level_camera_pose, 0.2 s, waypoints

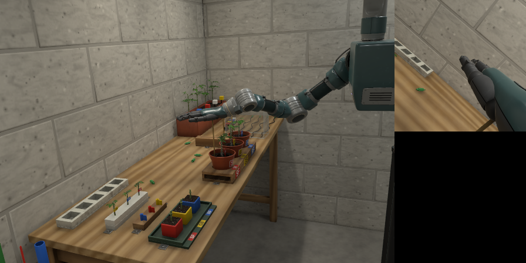R -11 364 1245, -46 89 5, -88 -46 11, 29, tips 56 104 74, 27 143 97, 4 153 102, -18 145 97, -40 123 85. Base. Camera 549, -2 27 96, 100 6 0
R497591561454589505412454511029t500500500i500500500m500500500r500500500l500500500 B500500500

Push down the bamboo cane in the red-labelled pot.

R497594561453588505413453511029t500500499l500501500
